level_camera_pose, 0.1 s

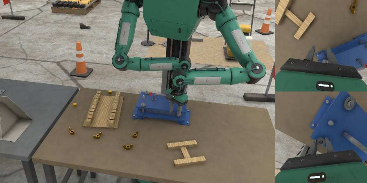R 277 908 1427, 0 100 0, -83 0 -56, 29. L 213 879 1204, 0 100 0, -68 0 73, 42. Base. Camera 1879, 1 53 85, 100 -1 0
R569727607500600500417500444029 L553720551500600500432500573042 B500500500

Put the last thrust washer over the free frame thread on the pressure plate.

R569727607500600500417500444019 L538724549500600500427500569042
